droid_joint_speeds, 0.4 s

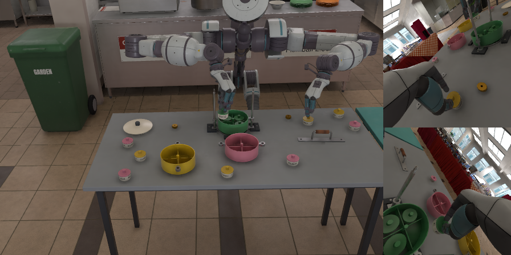R joints 143 53 -95 122 67 -68 40, 720 -134 162, 16 -17 -97, 86 51 5, 0, tips 21 44 153, 25 73 155, 9 55 79. L joints 118 83 -79 131 77 -55 22, 616 298 69, 4 -2 -100, -87 50 -5, 11, tips 22 -36 153, 23 -80 155, 8 -54 93. Torso joints 282. Camera 2251 -185 1001, -85 -6 -53, -4 100 -4

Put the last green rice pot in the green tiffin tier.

[-0.02, -0.03, -0.03, 0.22, -0.13, -0.07, 0.26, 1.00, 0.000, 0.000, 0.000, 0.000, 0.000, 0.000, 0.000, 0.000, 0.000, 0.01, 0.00, 0.00, 0.00, 0.01, 0.00, -0.01, 0.91, 0.000, 0.000, 0.000, 0.000, 0.000, 0.000, 0.000, 0.000, 0.000, -0.005]
